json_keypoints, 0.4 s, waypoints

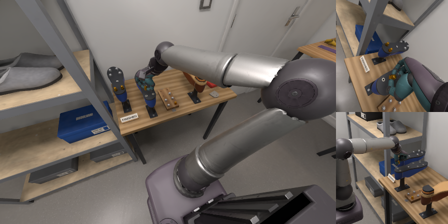R 478 33 205, 0 -1 -100, 85 53 0, 6, tips 18 32 106, 18 60 108, 6 45 63, -10 42 56, -22 42 51. Base. Camera 9 123 626, 56 -25 -79, -40 -91 0
{"arm": {"points": [477.7, 34.2, 324.7, 467.0, 26.7, 204.7, 488.7, 40.3, 204.6], "thumb": [17.6, 32.1, 106.5], "index": [18.1, 60.1, 107.5], "middle": [6.5, 45.2, 63.0], "ring": [-10.0, 42.3, 56.0], "little": [-21.8, 41.8, 50.6]}, "base": [0.0, 0.0, 0.000]}

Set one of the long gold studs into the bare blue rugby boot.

{"arm": {"points": [471.6, 41.3, 311.5, 463.6, 35.0, 191.5, 480.3, 46.0, 191.5], "thumb": [18.7, 38.8, 102.9], "index": [19.5, 53.1, 104.7], "middle": [6.5, 44.5, 62.8], "ring": [-10.5, 41.9, 56.6], "little": [-21.4, 41.8, 50.6]}, "base": [0.1, -0.1, 0.000]}
